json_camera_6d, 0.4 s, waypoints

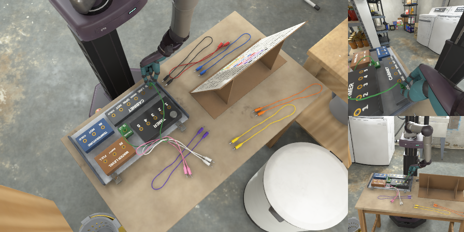R -96 -136 1245, -1 85 52, -99 -6 9, 1, tips 13 35 125, 16 56 126, 7 45 63, -10 43 56, -22 42 51. Base. Camera 1149, -5 -38 -92
{"arm": {"position": [-0.096, -0.136, 1.245], "rotation": [-0.107, 0.517, -0.849, -0.994, -0.065, 0.086], "gripper": 0.001, "thumb": [0.013, 0.035, 0.125], "index": [0.016, 0.056, 0.126], "middle": [0.007, 0.045, 0.063], "ring": [-0.010, 0.043, 0.056], "little": [-0.022, 0.042, 0.051]}, "base": [0.000, 0.000, 0.000]}

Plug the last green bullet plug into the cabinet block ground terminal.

{"arm": {"position": [-0.101, -0.138, 1.243], "rotation": [-0.108, 0.518, -0.848, -0.994, -0.065, 0.086], "gripper": 0.000, "thumb": [0.015, 0.044, 0.123], "index": [0.017, 0.048, 0.124], "middle": [0.007, 0.044, 0.064], "ring": [-0.011, 0.043, 0.056], "little": [-0.022, 0.042, 0.052]}, "base": [0.000, 0.000, 0.000]}
